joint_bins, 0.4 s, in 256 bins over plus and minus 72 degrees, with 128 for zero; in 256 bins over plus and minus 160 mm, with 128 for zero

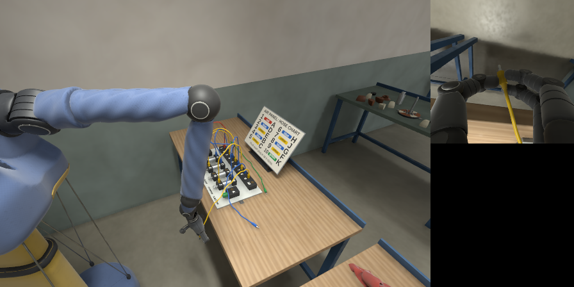R joints 35 99 -128 112 11 -25 52, 51 -758 797, 11 -19 -97, 88 48 1, 5, tips 0 -16 159, 15 12 160, -15 9 159. Torso joints 927. Base. Camera -621 -824 1847, 82 -2 -57, -4 -100 -2

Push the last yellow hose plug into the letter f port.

119 146 141 145 127 123 124 0 128 129 128 128 128 127 128 128 128 128 128 128 128
